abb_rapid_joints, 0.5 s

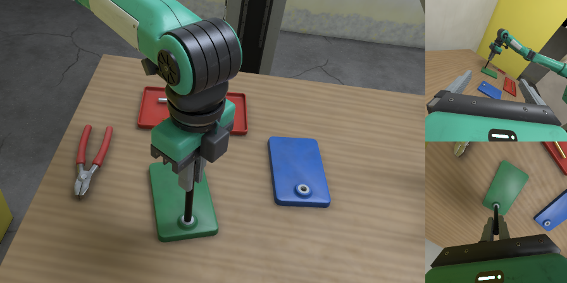R joints 79 22 -74 61 -105 95 -13, 754 -173 128, 0 0 -100, -77 64 0, 11. L joints 34 28 2 84 -71 87 -42, 655 271 239, 19 -98 -7, -93 -20 32, 110. Torso joints 612. Camera 1148 -179 613, -69 5 -72, -1 100 8
T_ROB_R: MoveAbsJ [79.4,21.9,-73.9,61.2,-104.7,95.2,-13.1], vmax, fine, tool0;
T_ROB_R: g_MoveTo 11.4;
T_ROB_L: MoveAbsJ [33.7,28.2,1.5,84.5,-70.8,86.6,-41.8], vmax, fine, tool0;
T_ROB_L: g_MoveTo 110.0;
Set_torso [612.2];

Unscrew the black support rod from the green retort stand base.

T_ROB_R: MoveAbsJ [81.3,22.5,-78.1,61.4,-101.6,93.2,-76.8], vmax, fine, tool0;
T_ROB_R: g_MoveTo 0.0;
